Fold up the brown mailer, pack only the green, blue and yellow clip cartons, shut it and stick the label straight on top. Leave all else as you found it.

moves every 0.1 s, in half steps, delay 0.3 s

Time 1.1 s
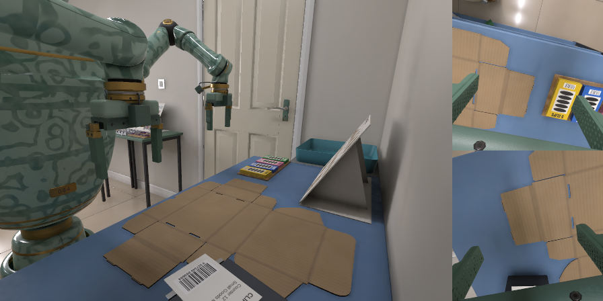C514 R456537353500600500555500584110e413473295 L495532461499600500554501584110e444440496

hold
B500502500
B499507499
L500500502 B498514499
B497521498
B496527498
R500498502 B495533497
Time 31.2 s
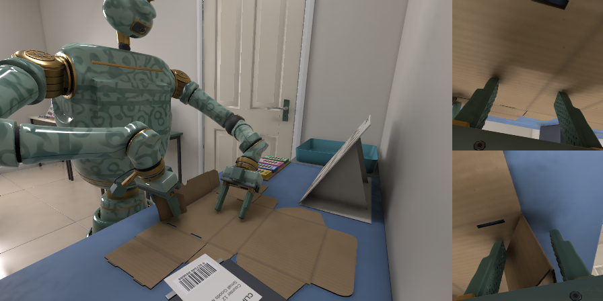C514 R464579385519594529416500555037e393517332 L504580387464575444584500446066e513532489

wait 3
R501502497
hold
R501502497
hold
hold
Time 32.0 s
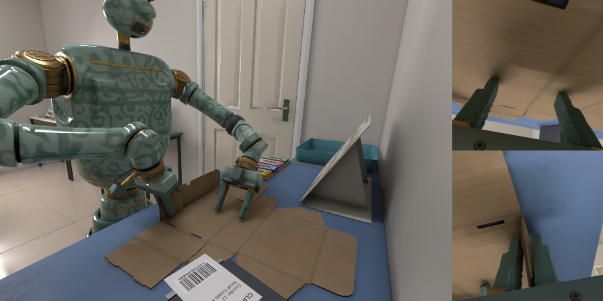C514 R464579385519594529416500555013e393517332 L504580387464575444584500446066e513532489

R497472497488500510537
R494442494474500518500
R496428493465500523500
R497432490465502523500
R504446484474510518500
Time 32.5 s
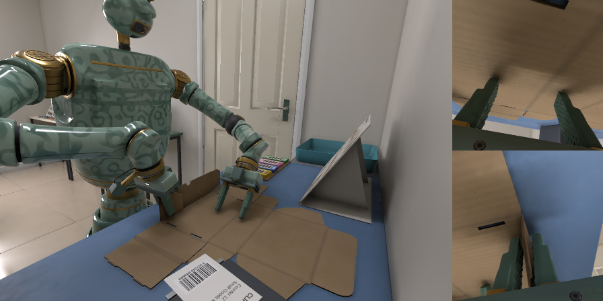C514 R463577385517595526416500555025e394516331 L504580387464575444584500446066e513532489

R512466477483520514500
R520484471492532509500
R525496465497538505500
R529502464501540502500
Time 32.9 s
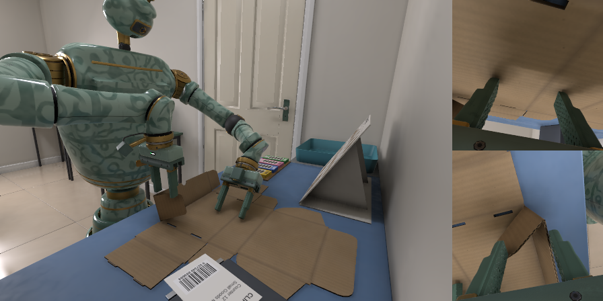C514 R463563383503600504418500558050e408502332 L504580387464575444584500446066e513532489

R529502464500540500500
R529502464500540500500
R529502464500540500500
R529502464500540500500
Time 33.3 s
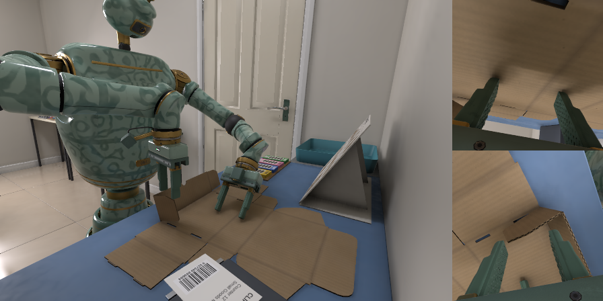C514 R467562376500600501435499576050e411498333 L504580387464575444584500446066e513532489

R529502464500540500500
R528502462500542500500
R530502461500542500500
R531502463500540500500
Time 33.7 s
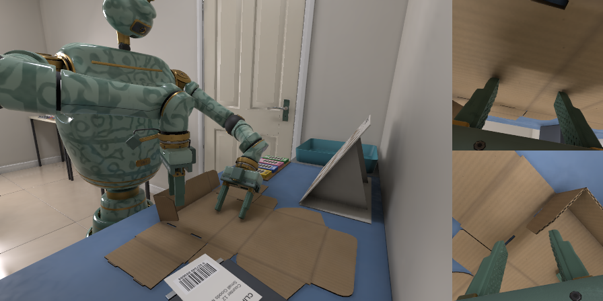C514 R473562369500600501460499592050e412496333 L504580387464575444584500446066e513532489

R529502466500538500500
R525504467499540498500
R523510468499540498500
R522522462500538492500
